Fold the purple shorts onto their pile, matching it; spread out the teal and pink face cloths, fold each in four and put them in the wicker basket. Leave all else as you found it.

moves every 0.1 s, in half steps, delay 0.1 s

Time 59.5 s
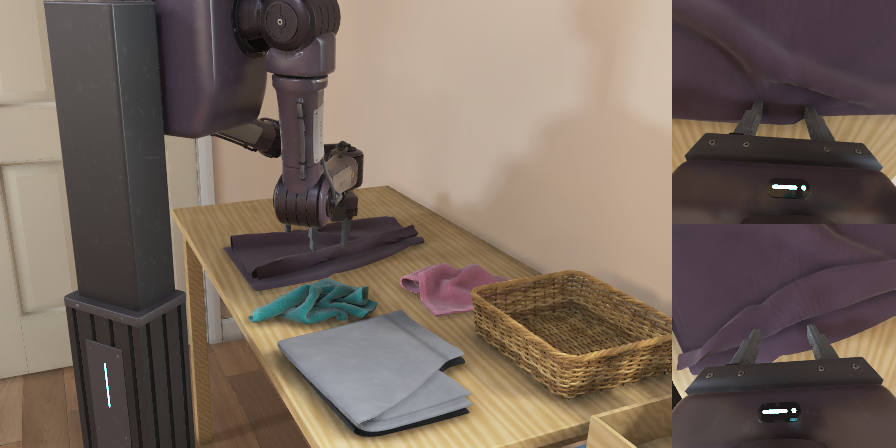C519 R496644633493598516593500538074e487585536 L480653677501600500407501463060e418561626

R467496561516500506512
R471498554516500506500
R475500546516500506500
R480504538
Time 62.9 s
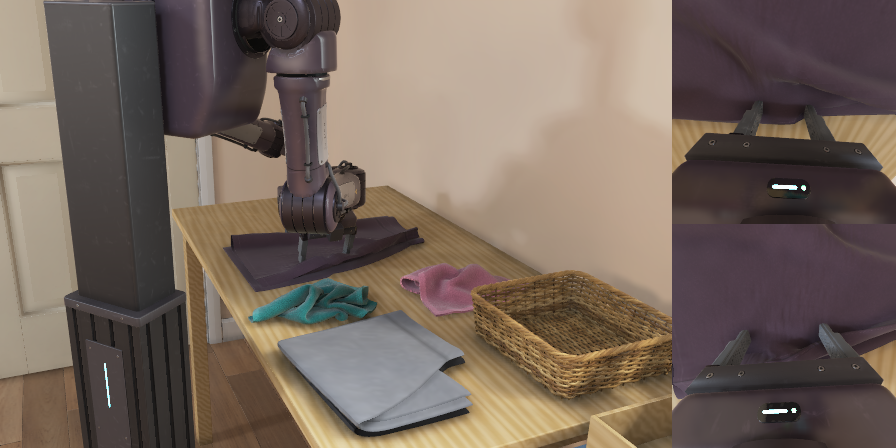C519 R494652633487594531593500538100e489586528 L479653677501600500407501463060e418561626

R514500467496500498500
R512500468496500498500
R509500467494500499500
R510500469494500499500
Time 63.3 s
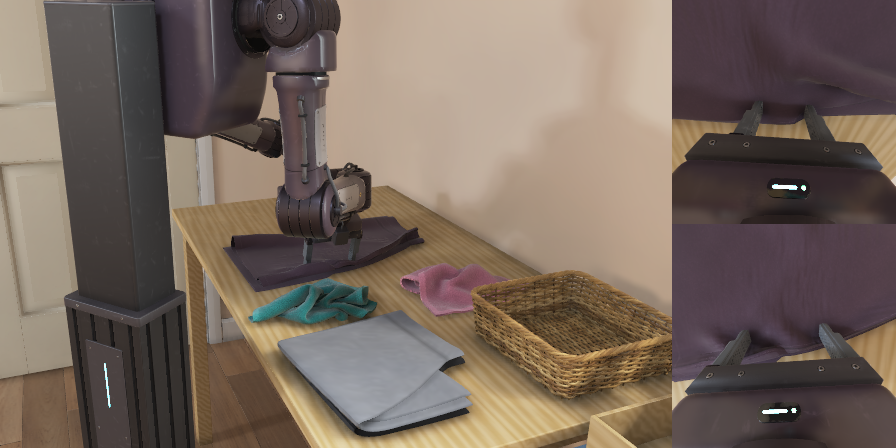C519 R498652624489595529593500538100e489586523 L479653677501600500407501463060e418561626

R511500470496500498500
R511500470496500498500
R510500472496500498500
R508500473496500498500
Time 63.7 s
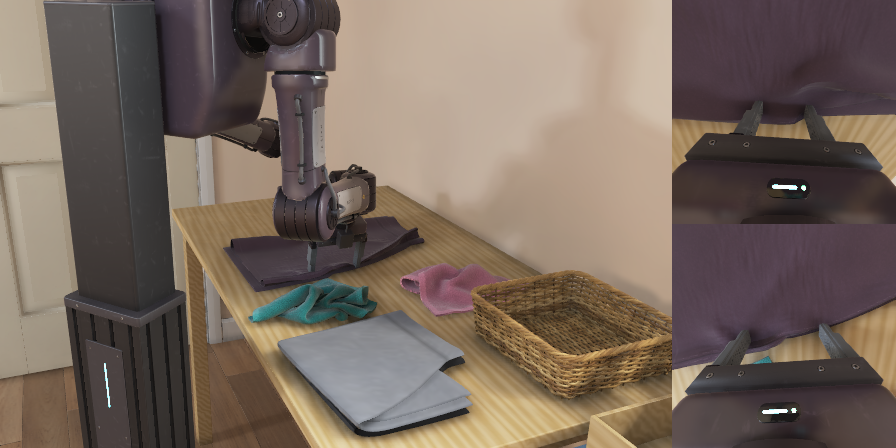C519 R500652618490596525593500538100e487586519 L479653677501600500407501463060e418561626

R508498476496500498500
R508492476494500499500
R508484476494500499500
R508474480496500498500
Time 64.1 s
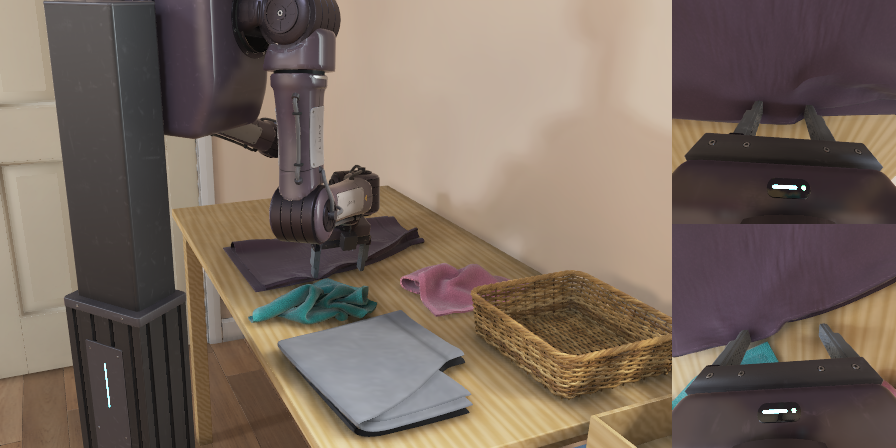C519 R503652612491597522593500538100e486586517 L479653677500600500407501463060e418561626

R506470481496500498500
R501480487
R498494497
hold
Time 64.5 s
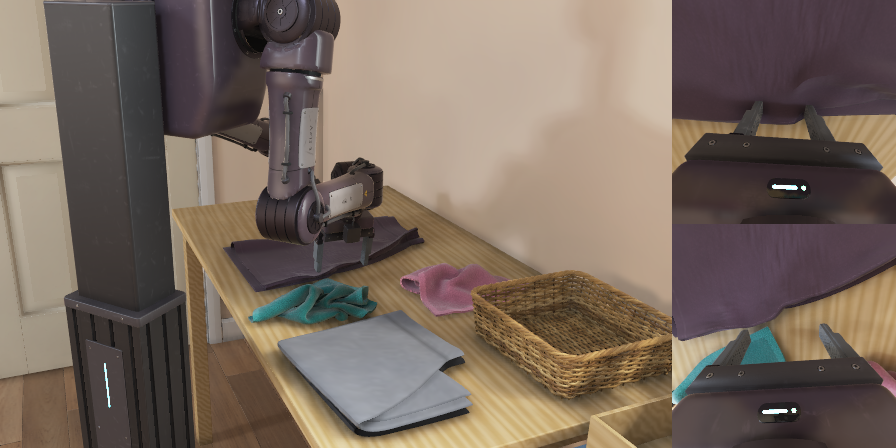C519 R504646608492598520593500538100e481585516 L479653677500600500407501463060e418561626

hold
hold
hold
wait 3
R501482504498494497497 L496480498
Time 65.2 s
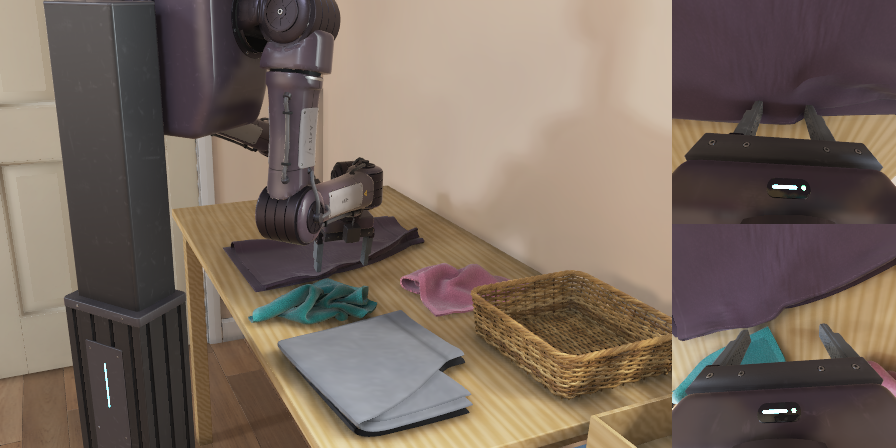C519 R504647608492598519593500538100e482586516 L479653677500600500407501463060e418561626

R504466509497488495495 L496462498
R503464515497484495500 L494456499
R504470517497484495500 L495460496500498500503
R505476518497482495500 L495468496500488500500
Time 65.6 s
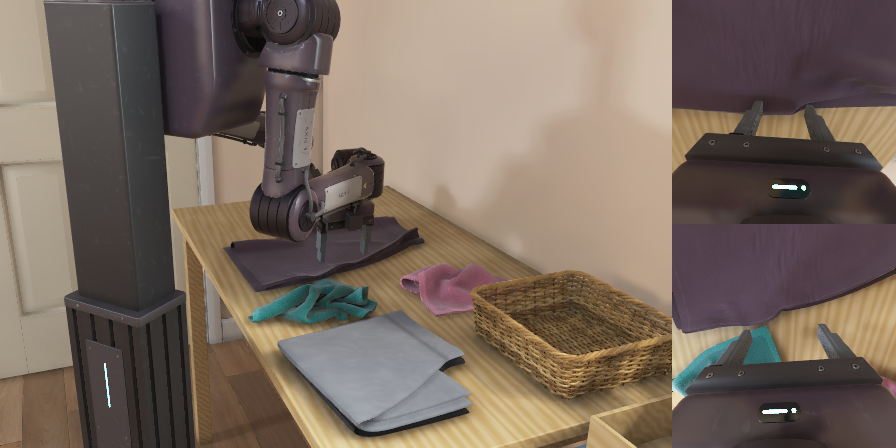C519 R505640611493598517589498546095e479586522 L479646677500600500407501463060e415563626

R505480518495480496496 L496472493500478500505
R507482522495480496500 L492474491500474500500
R507484524495480496500 L489476491500476500503e496518481
R505486525495478496500 L485478488498476501500
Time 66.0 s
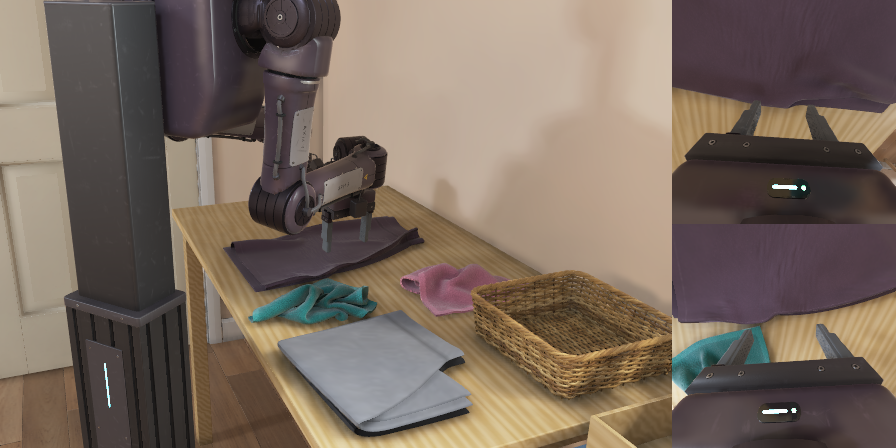C519 R507636616494599512581497559091e477586531 L478640676500600501414501448068e413566623

R506486527495478496495 L484478487500474500503
R507486532495480496500 L483478485500474500500
R508488533495480496500 L480480482500474500503
R508490536497480495500 L478482481500474500500
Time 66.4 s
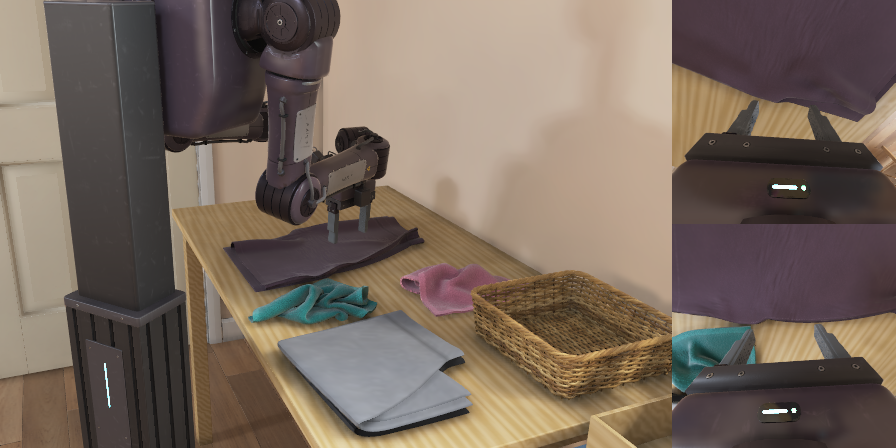C519 R508634623495600507570498572086e479584540 L474635673500600500426500433074e412571617

R508490536497480495496 L474486479500474500503
R509492538495478496500 L473488478500476500500
R508492543495478496500 L471490476500476500503
R509494545495480496500 L469492475498474501500
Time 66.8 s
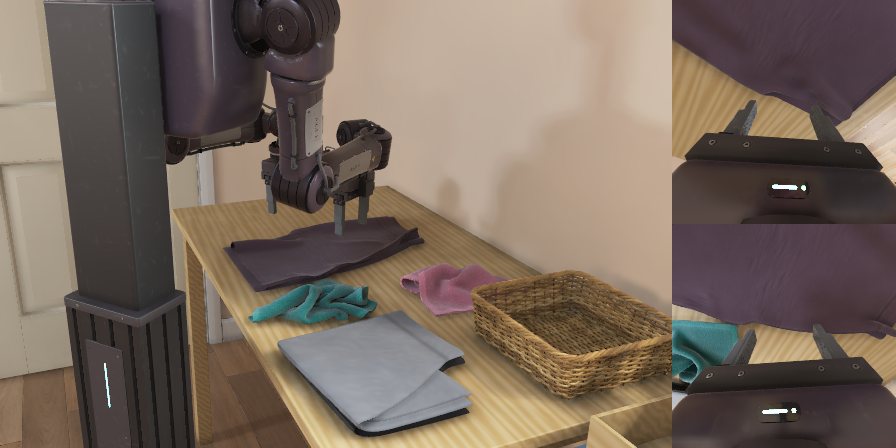C519 R510632632498600503557499582082e485582550 L468632669501600501441501419080e410576608

R508496543497482495500 L470494477498476501500
R505498525498488497500 L480496485500486500500
R502498506500496500497
hold
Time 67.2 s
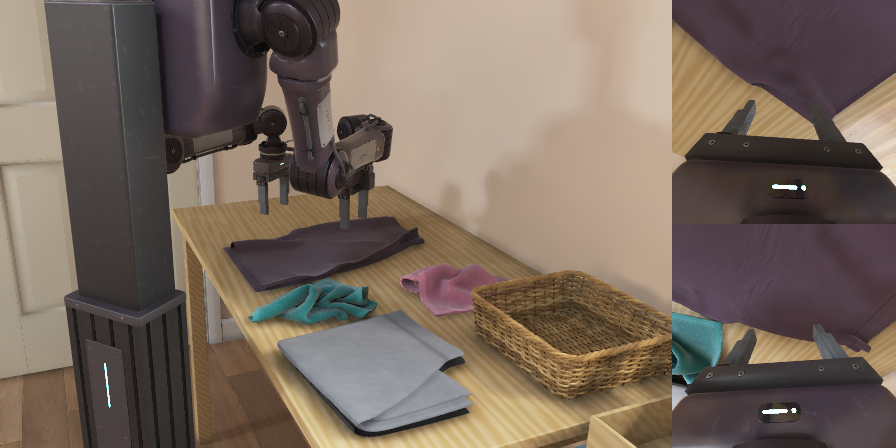C519 R512632639500600499547500588082e492578558 L463631665501600500453500412080e408580600

hold
hold
hold
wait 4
R499498496
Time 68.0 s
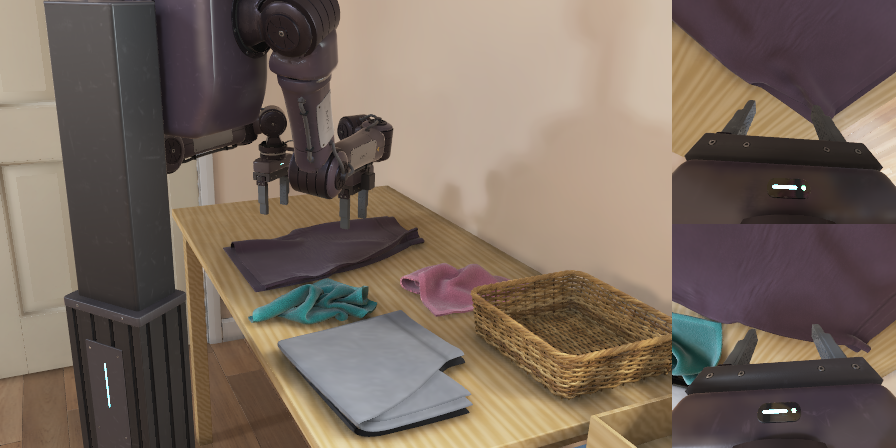C519 R512632639500600500547500588079e492578558 L463631665500600500453500412080e408580600

hold
hold
hold
B500502497
B501509489
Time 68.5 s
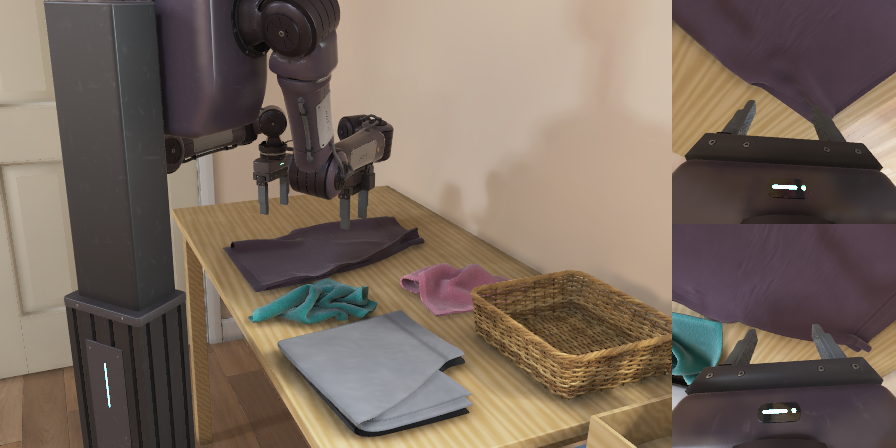C519 R512632639500600500547500588079e492579558 L463631665500600500453500412080e408580600

B502519478
L496500501 B504529466
B505537456
B506545447
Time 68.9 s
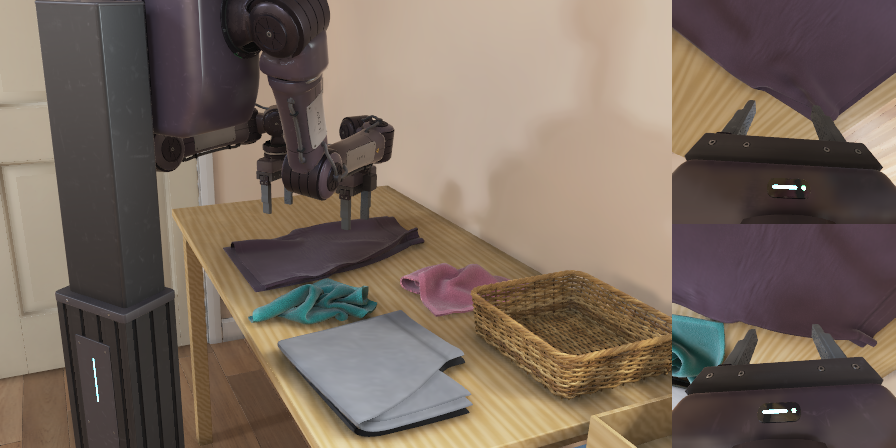C519 R513632637499600500553500585079e487579558 L466631667500600500447500415080e406580606

B507551440
R499498499 B509556433
B510559429
B510560427
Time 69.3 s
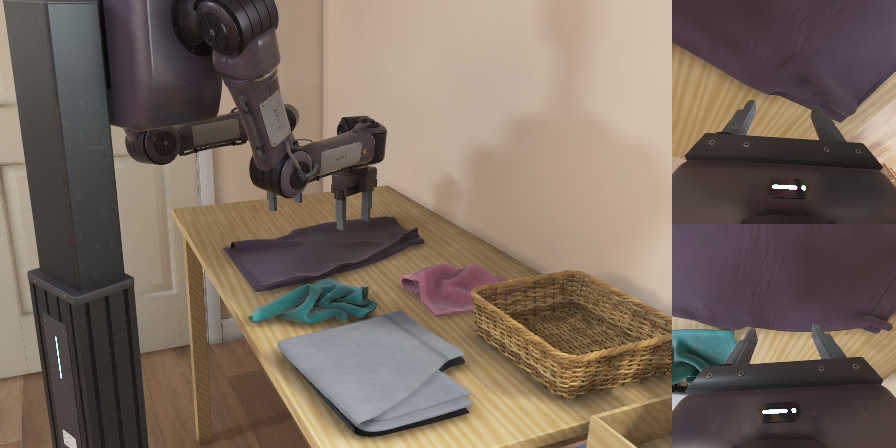C519 R512631635500600500567500574079e473579561 L471631672500600500433500426080e402580623

B510560427
B510559429
B510557432
B508552437
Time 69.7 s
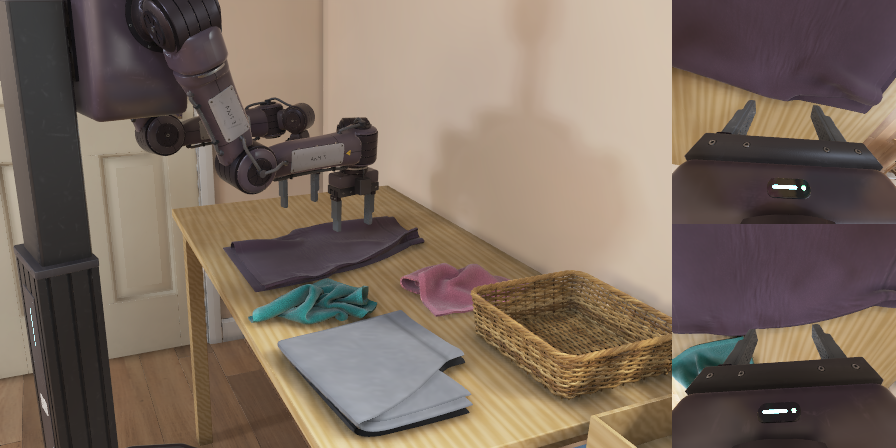C519 R511632631500600500582500557079e456578568 L480632677500600500418500443080e401580644

B507546444
B506539453
B504531463
B502522473
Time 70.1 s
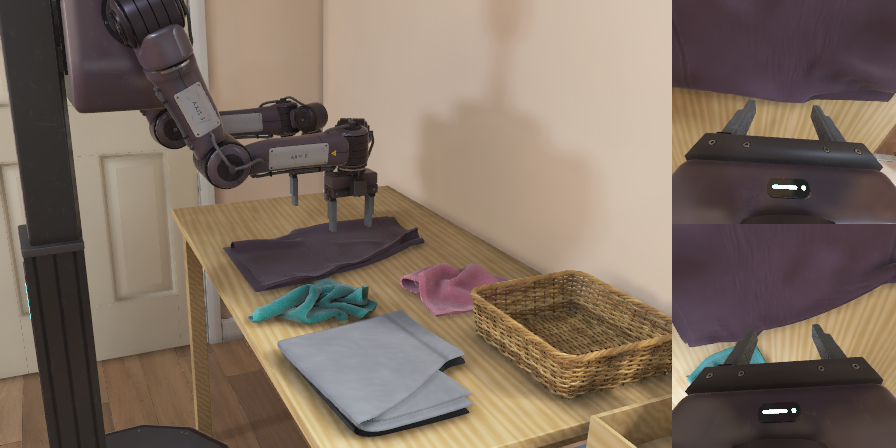C519 R510632629500600500591500541079e445579576 L487632679500600500409500459080e404580661

B501512485
hold
hold
hold
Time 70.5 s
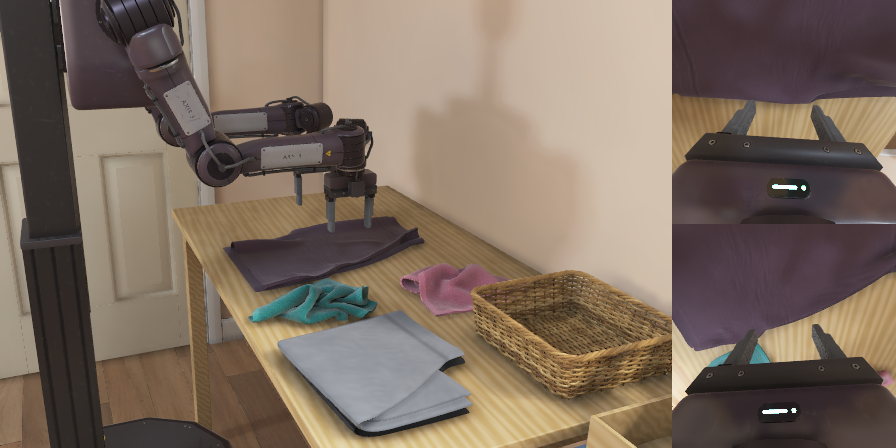C519 R509632628500600500593500536079e441579579 L489632679500600500407500464080e405580665

hold
hold
E499501
E486502
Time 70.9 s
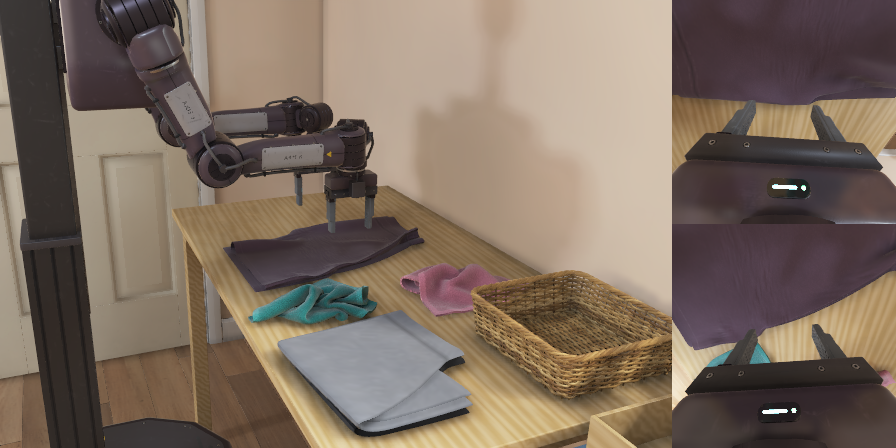C519 R509632628500600500593500537079e442579579 L489632679500600500407500463080e405580665

E459505
E429508
E412510
E416509
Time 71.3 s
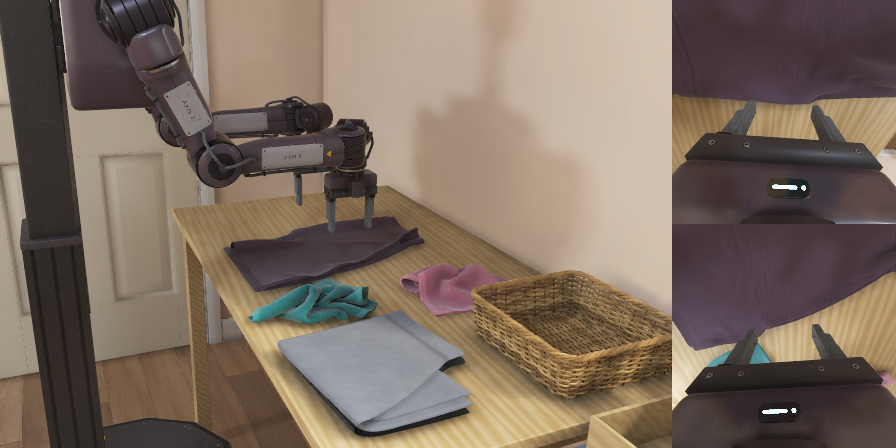C519 R509632628500600500593500537079e442579579 L489632679500600500407500463080e405580665

E442506
hold
hold
hold
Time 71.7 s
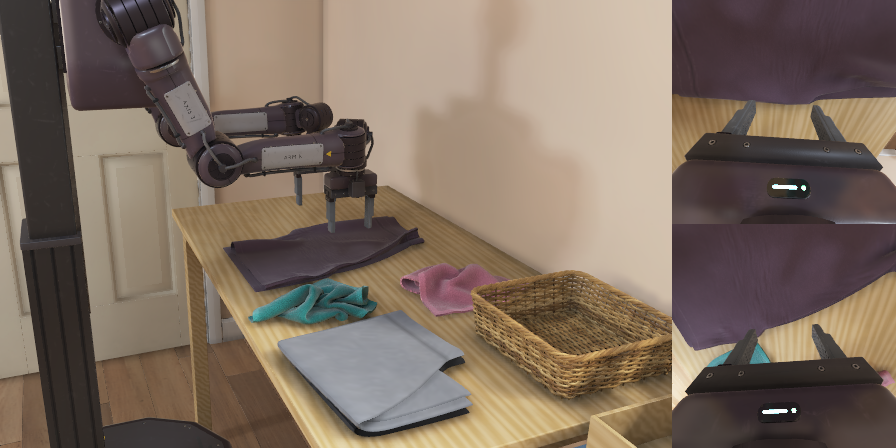C519 R509632628500600500593500537079e442579579 L489632679500600500407500463080e405580665

hold
hold
hold
R487522496 L487522494
R477546494 L478546490
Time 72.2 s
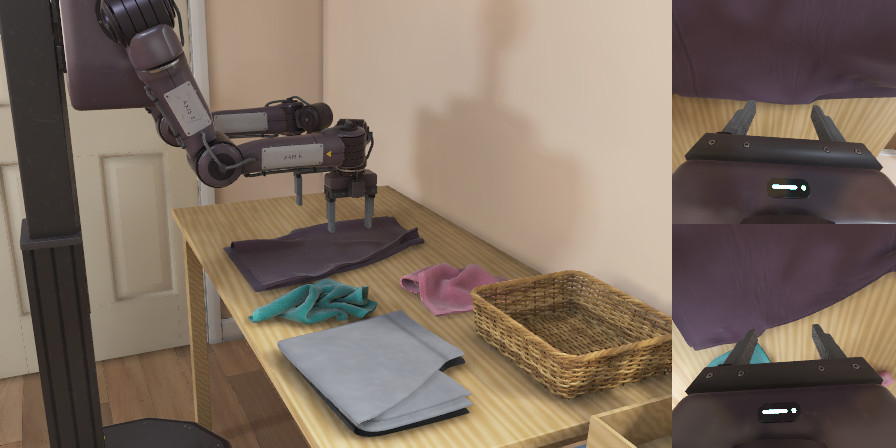C519 R509632628500600500593500537079e442579579 L489632679500600500407500463080e405580665

R476552492 L474554488500498500500
R479546496500498500500 L478546490
R483540497 L484540493
R489532498 L489534496500500500500
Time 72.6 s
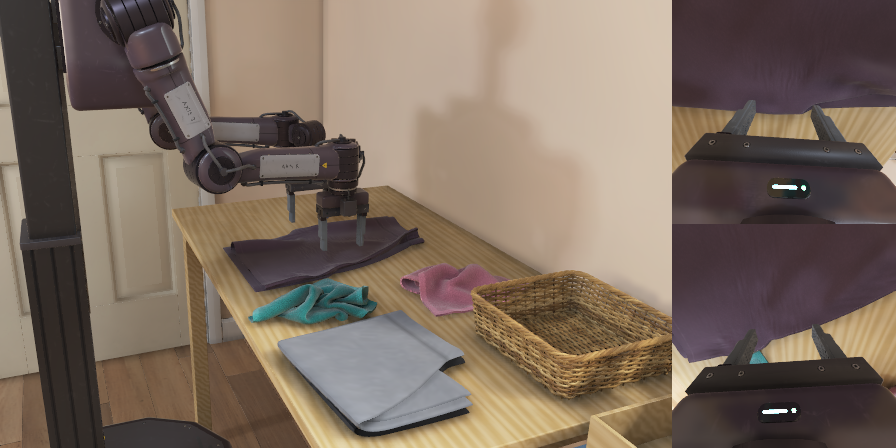C519 R504643627500600500593500537079e442580572 L484643677500600500407500463080e399582670

R496526499 L494526499
R498522500 L498520498
R498520498 L498518500
R498516498 L498518500
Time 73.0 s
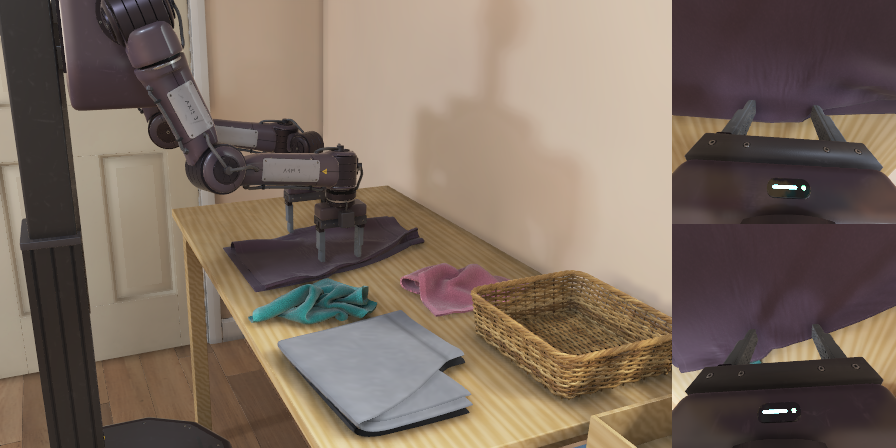C519 R504650627500600500593500537079e444580568 L483650676500600500407500463080e398582673

R498514500 L498516498
R498512498 L498512498
R498508498 L498508500
R498506498 L498504498
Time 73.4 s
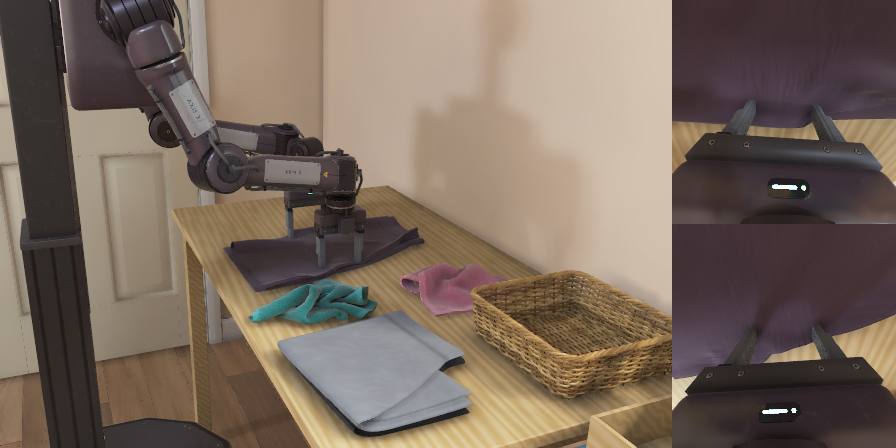C519 R504653627500600500593500537079e445580567 L483653676500600500407500463080e398581675

L498504498
hold
hold
R500502498500498500493 L498502498500500502492
hold
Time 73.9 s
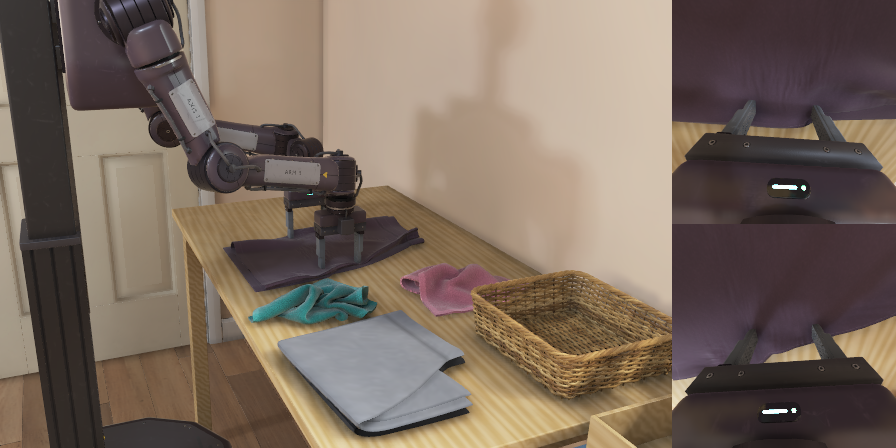C519 R504653627500600500593500537079e445580567 L483653676501600500407500463080e399581675

R498502498
hold
hold
L496504499500500500500
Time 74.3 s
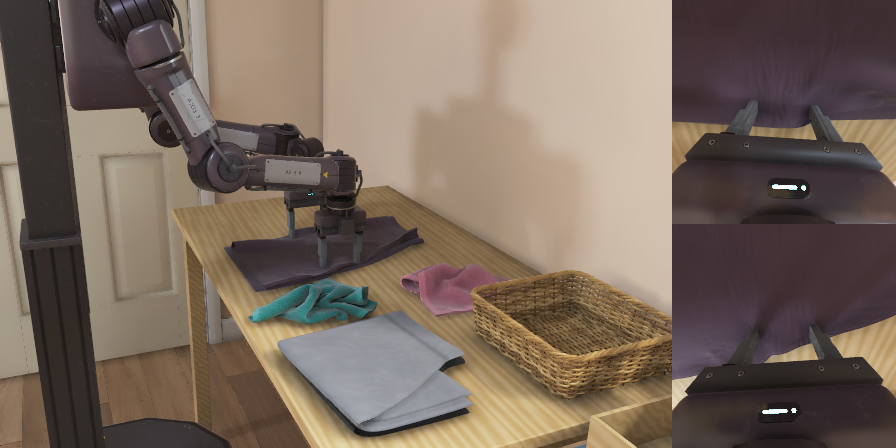C519 R504653627500600500592500538072e445580567 L484653676500600500407500462073e399581675

R498502498500500500491 L496504499500500500490
hold
hold
hold
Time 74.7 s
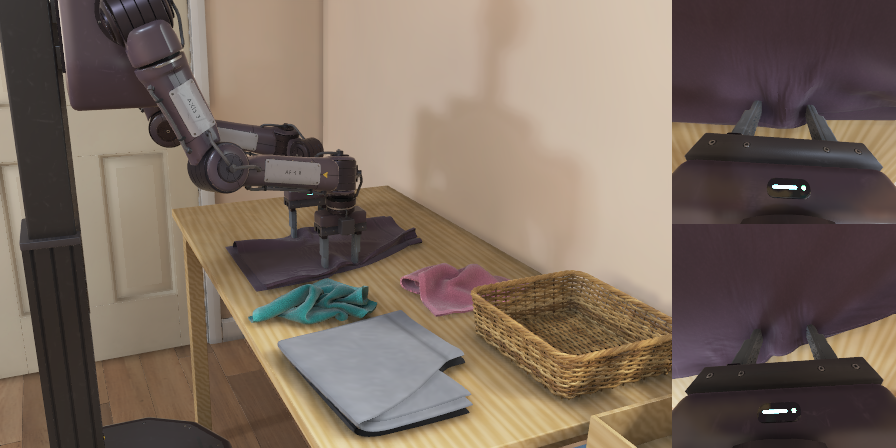C519 R504653627500600500592500538064e445580567 L484653676500600500407500462063e399581675

R498502498500500500492 L498504498500500500492
hold
hold
hold
R498502500498500500490 L496504499500500502492
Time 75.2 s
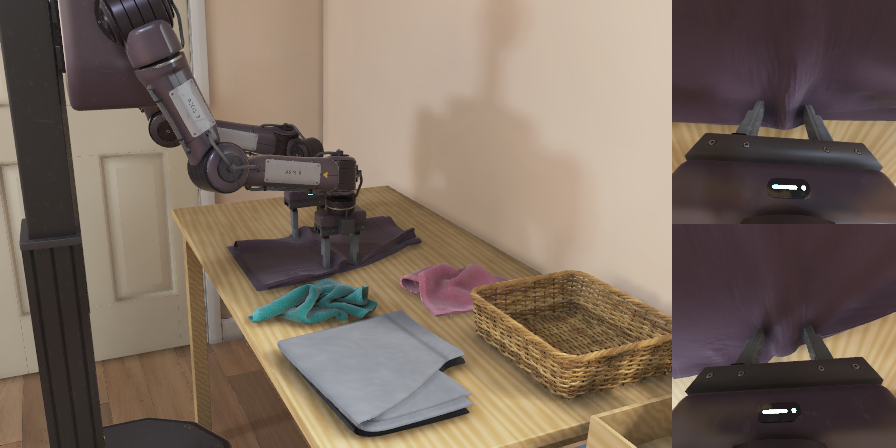C519 R504653627500600500592500538057e445580567 L484653676501600500407501462056e399581675

hold
hold
hold
R496502499500500500493 L496504501500500500490
hold
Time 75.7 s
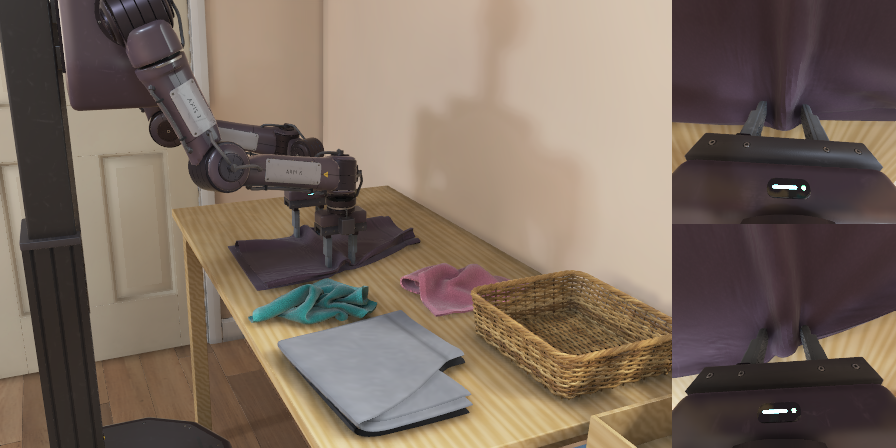C519 R504653627500600500593500538047e446579567 L484653676500600500407500462049e399581675

R498502498
hold
R498502498500500500490 L496504499500500502492
R498502498500500500490
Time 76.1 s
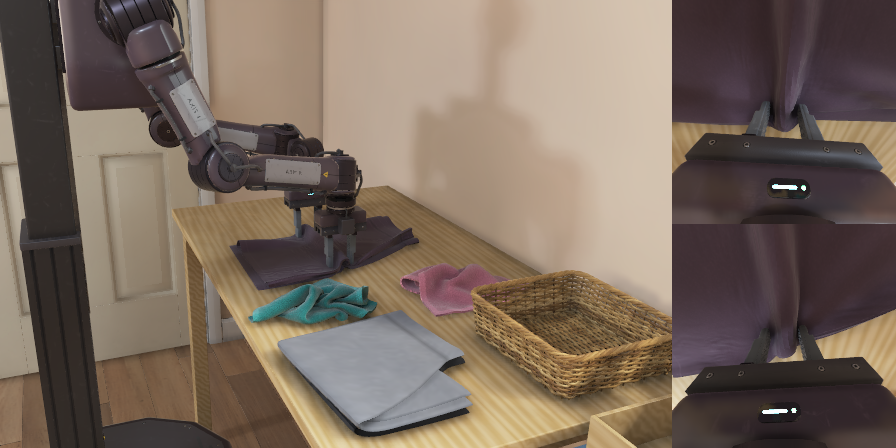C519 R504653627500600500593500538041e446579567 L484653676500600500407500462040e399581675

L496504501500500500500
hold
hold
R498502498500500500493 L496504499500500500490
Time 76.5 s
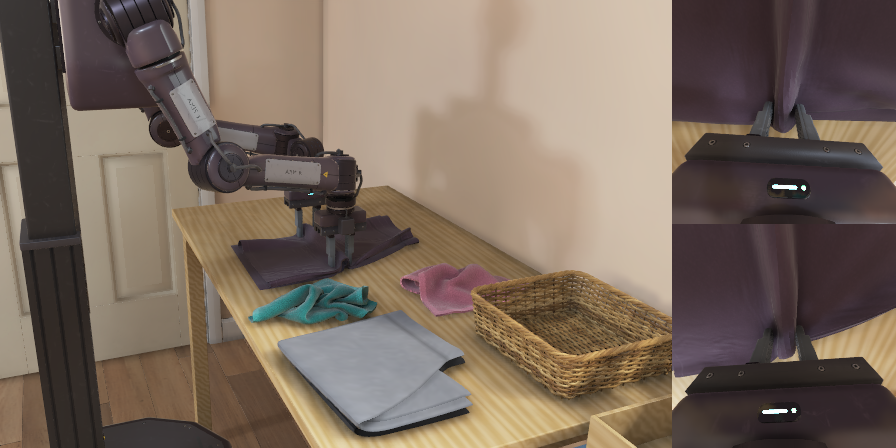C519 R504653627500600500593500538031e445579567 L484653676500600500407500462033e399581675

hold
hold
hold
hold
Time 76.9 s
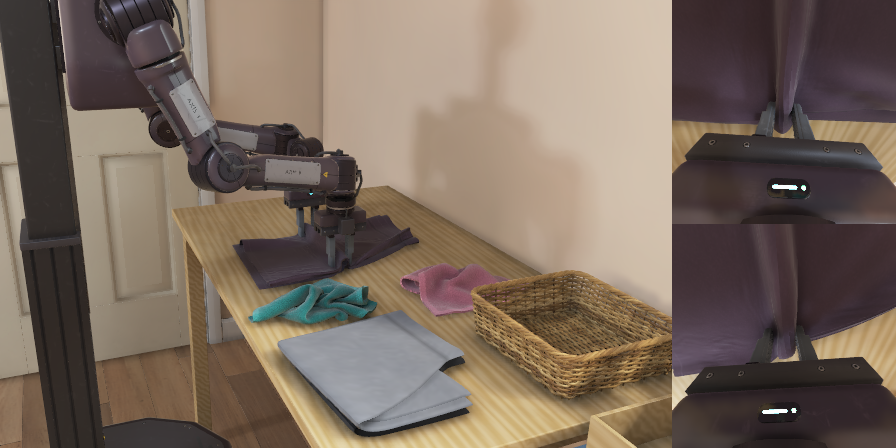C519 R504653627500600500593500538030e445580567 L484653676501600500407500462024e399581675

hold
R498504498500500500490 L498504500500500502492
hold
hold
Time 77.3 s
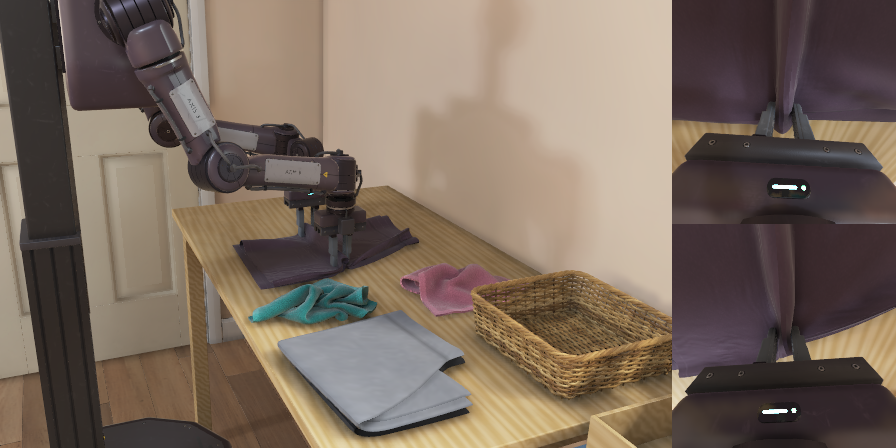C519 R504653627500600500593500538017e445580567 L484653676500600500407500462023e399581675

hold
R498502498500500500493 L496504501500500500492
hold
hold
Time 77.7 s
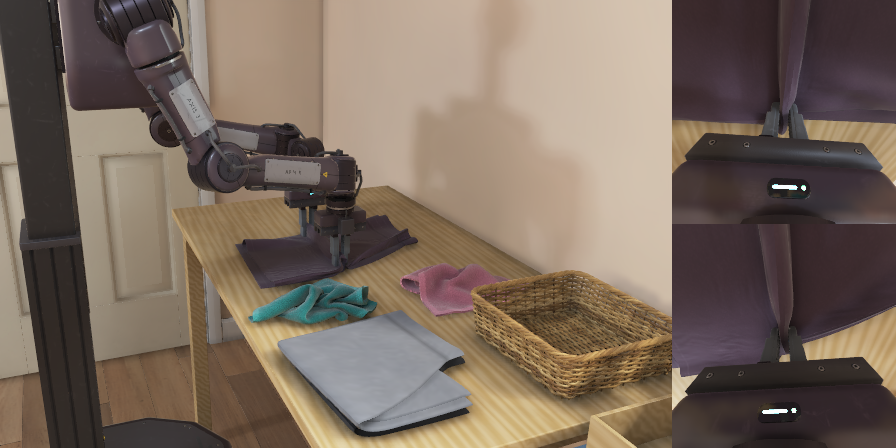C519 R504653627500600500593500538011e445580567 L484653676500600500407500462011e399581675

R498504498500500500494 L496506499500500500495
R498504498500500500494 L496506499500500500495
hold
hold
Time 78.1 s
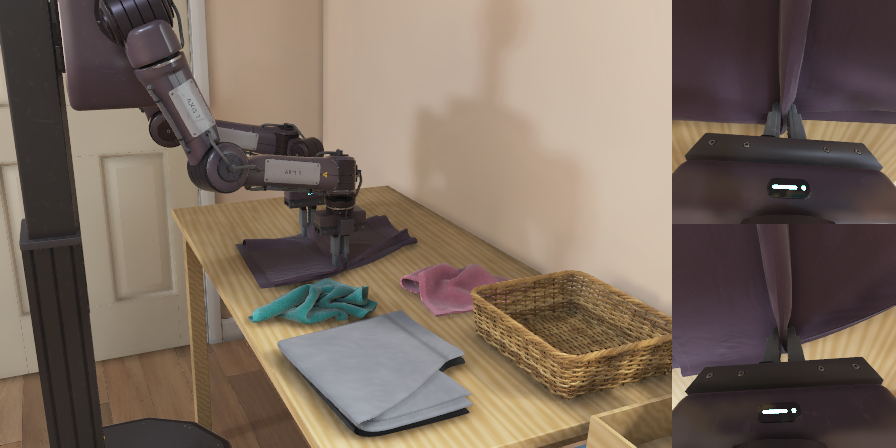C519 R504653627500600500593500538009e445580567 L484653676500600500407500462009e399581675

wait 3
R498494500500500498500 L496496501502500500500
R498484500501500496500 L496484501502500498500
R498476498 L496478501501500496500
R497474496501500496500 L496474499503500495500
